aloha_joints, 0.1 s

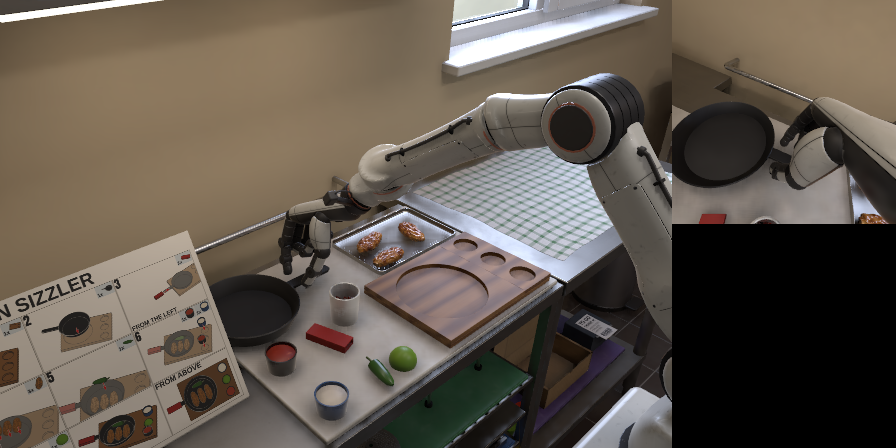R joints 0 36 90 -127 -27 154, 788 106 69, -1 33 -94, 100 2 0, 20, tips 21 37 177, 22 95 178, 9 62 105, -14 57 94, -30 56 84. Torso joints 529. Base. Camera -54 759 798, 64 -58 -50, -67 -75 0
[0.005, 0.622, 1.563, -2.225, -0.467, 2.692, 0.15, 0.021, 0.037, 0.177, 0.022, 0.095, 0.178, 0.009, 0.062, 0.105, -0.014, 0.057, 0.094, -0.030, 0.056, 0.084, 0.529, 0.000, 0.000, 0.000]

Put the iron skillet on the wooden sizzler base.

[-0.014, 0.658, 1.561, -2.202, -0.436, 2.654, 0.15, 0.021, 0.037, 0.177, 0.021, 0.096, 0.178, 0.009, 0.062, 0.105, -0.014, 0.057, 0.094, -0.030, 0.056, 0.084, 0.529, 0.000, 0.000, 0.000]
